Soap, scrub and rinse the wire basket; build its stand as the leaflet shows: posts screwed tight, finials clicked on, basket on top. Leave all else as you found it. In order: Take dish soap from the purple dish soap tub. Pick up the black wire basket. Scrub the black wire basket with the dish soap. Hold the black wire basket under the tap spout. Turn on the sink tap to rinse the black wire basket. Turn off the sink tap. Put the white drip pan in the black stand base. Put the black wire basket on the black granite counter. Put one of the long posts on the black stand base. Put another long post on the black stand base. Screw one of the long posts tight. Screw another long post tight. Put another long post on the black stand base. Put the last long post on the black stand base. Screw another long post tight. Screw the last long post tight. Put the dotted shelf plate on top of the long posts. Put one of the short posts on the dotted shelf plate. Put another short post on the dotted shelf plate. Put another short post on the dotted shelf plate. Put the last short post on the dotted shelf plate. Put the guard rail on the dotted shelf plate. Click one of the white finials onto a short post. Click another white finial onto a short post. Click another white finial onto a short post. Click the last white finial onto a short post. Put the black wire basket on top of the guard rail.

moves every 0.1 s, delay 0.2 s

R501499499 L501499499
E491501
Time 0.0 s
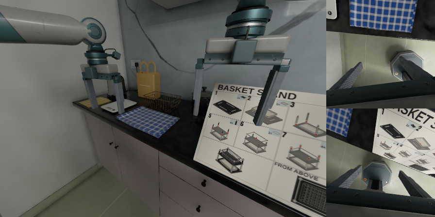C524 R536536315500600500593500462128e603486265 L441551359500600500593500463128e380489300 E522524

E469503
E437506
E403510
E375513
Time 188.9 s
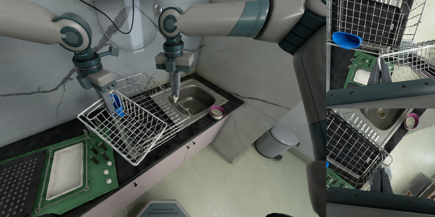C546 R512585351511599495590487458002e586516329 L445587331500600500582500442005e372494295 E500546

B540447487
B542445486
B543444486
B542445486
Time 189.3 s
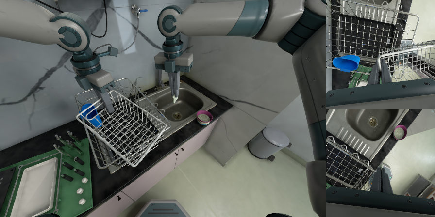C546 R511585350512599495590487458002e585516329 L444587330501600500582500442005e371495294 E500546

B540447486
B537451487
B533456489
B529463490
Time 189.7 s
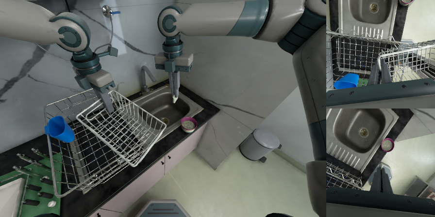C546 R511585350511599494590488458002e584515328 L443587330500600500582500442005e370494293 E500546

B524470492
B517478494
B510486497
hold
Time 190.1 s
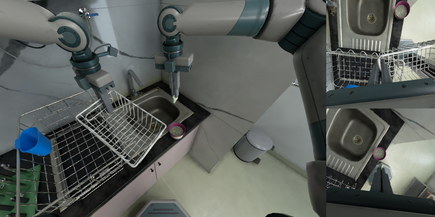C546 R510585350511599495590488458002e584515328 L443587329500600500582500442005e370494292 E500546

hold
hold
hold
hold
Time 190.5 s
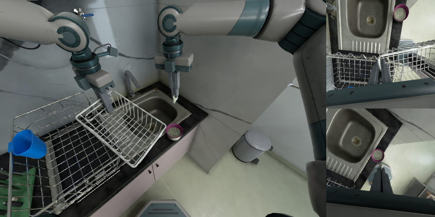C546 R511584350511599495590488458002e585515329 L444587330500600500582500442005e371494294 E500546

hold
hold
hold
hold
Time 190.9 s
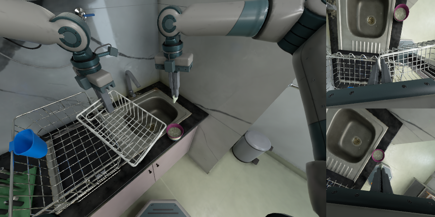C546 R511585350511599494590487458002e584516329 L444587330500600500582500442005e370495293 E500546

hold
hold
hold
hold
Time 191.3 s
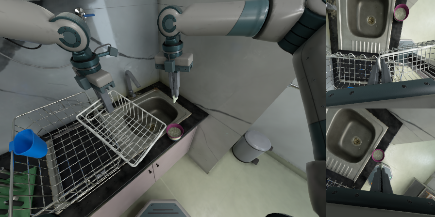C546 R511585350511599495590487458002e585515329 L444587330500600500582500442005e371495294 E500546

R502514498
R503530498
R505549497
R506560498
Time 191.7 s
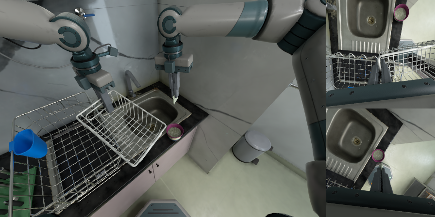C546 R511588350511599495590487458002e585518330 L444587330500600500582500442005e371495294 E500546

R506567498e503539510
R506569497e503539509
R506570497e502540508
R506569497501501501500e501541507
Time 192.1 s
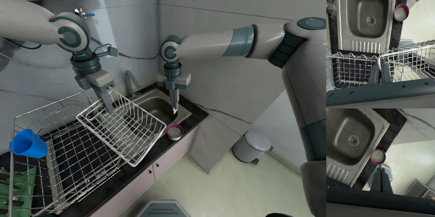C546 R512609350512599494590487458002e586529333 L444587330500600500582500442005e371495293 E500546

R506569497
R506567498
R505558497
R504545498
